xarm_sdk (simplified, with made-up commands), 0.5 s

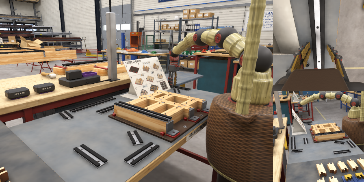R 809 -299 24, 0 1 -100, 23 -97 -1, 62. Base. Camera -354 927 436, 78 -56 -27, -58 -81 0
arm.set_servo_cartesian([809.0, -299.3, 23.8, -179.6, -0.1, 13.0])
arm.set_gripper_position(402)
base.move(0.0, 0.0, 0.0)

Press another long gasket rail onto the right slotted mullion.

arm.set_servo_cartesian([809.1, -299.0, 23.8, -179.7, -0.1, 13.0])
arm.set_gripper_position(208)
base.move(0.0, -0.1, 0.0)
